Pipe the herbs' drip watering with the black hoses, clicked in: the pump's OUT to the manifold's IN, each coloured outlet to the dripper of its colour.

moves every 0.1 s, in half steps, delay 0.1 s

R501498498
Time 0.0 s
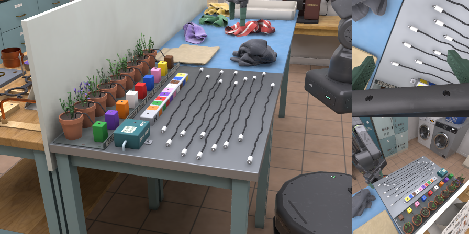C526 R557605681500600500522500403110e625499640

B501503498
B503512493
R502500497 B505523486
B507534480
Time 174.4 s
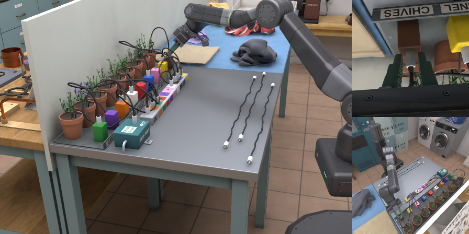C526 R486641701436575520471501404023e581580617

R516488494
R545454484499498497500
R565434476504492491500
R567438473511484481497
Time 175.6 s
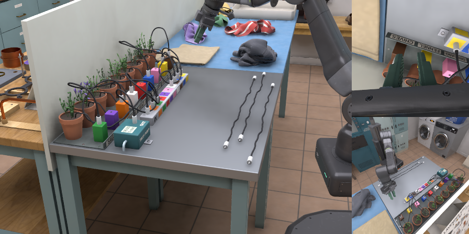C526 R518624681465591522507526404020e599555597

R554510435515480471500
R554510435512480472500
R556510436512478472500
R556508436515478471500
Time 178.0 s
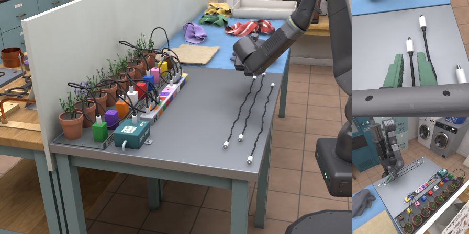C526 R571650653525565572594500467020e608545578

R510514524502496501500
R519528547502494501500
R520534545500496500500
R511530530
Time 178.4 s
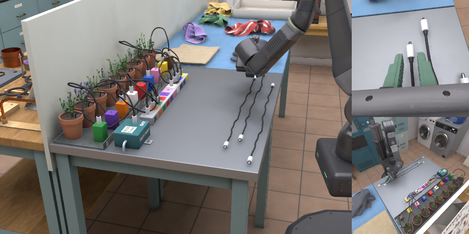C526 R573654660523564573595500470020e606547583

R505520513
R502508504
R501502498
hold
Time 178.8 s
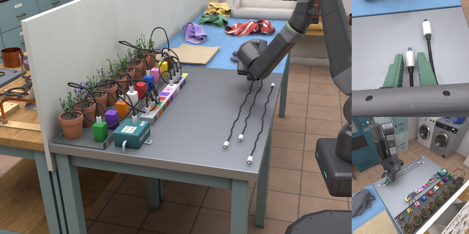C526 R574658663523564573595500470020e604548586

hold
R501500498500500500480
hold
hold
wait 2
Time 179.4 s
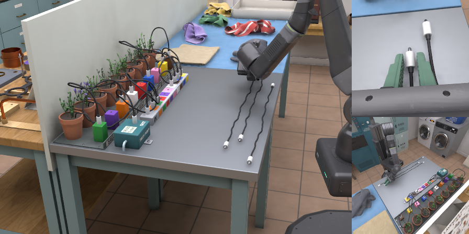C526 R574658663523564573595500470012e604548586

hold
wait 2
R496464495496506509500
R491434489491512516500
R478440480490518522500
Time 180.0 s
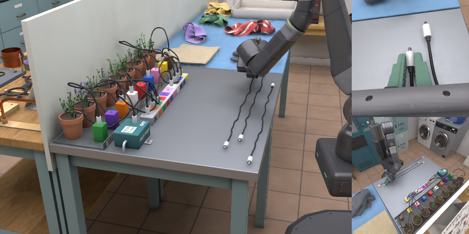C526 R573651662522568570594505466012e609545582

R463466472487520525500
R455478469485522526500
R455480469485522526500
R455482469486522527500
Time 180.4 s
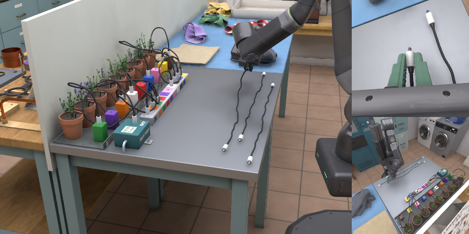C526 R564645656518578559585518450012e611544577

R454482468486520527500
R455480467486520527500
R454482468486520527500
R454484468486522527500
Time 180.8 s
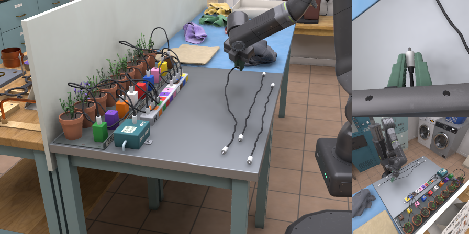C526 R554641649510587549571528436012e612543575

R449486468486522527500
R448488467485520529500
R448490467485520529500
R449490465486522527500
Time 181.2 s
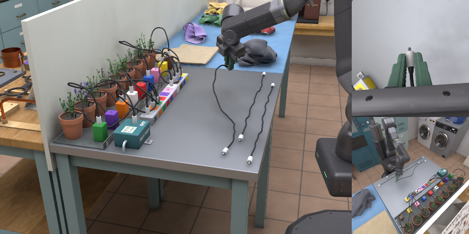C526 R543639642498592538553533422012e612543573

R444490464486522527500
R443492463486520527500
R444494464485520526500
R443496463484520528500
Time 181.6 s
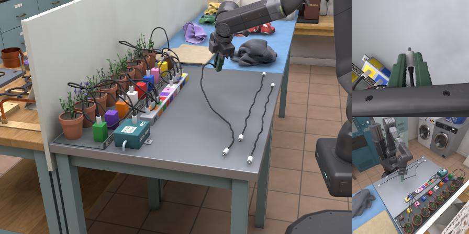C526 R530637634485594530533533411012e610543572

R440498464485522529500
R442496465486522527500
R442496465486520527500
R442494465486520527500
